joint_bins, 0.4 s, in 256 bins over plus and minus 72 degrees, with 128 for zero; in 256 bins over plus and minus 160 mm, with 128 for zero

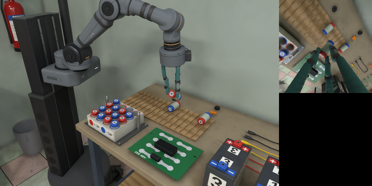R joints 32 -31 38 70 -16 80 -9, 654 -60 146, 8 11 -99, 30 94 13, 37. Torso joints 751. Base. Camera 816 -867 563, -33 82 -46, 93 37 0

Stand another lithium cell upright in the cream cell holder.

117 118 121 154 79 136 161 55 128 128 128 128
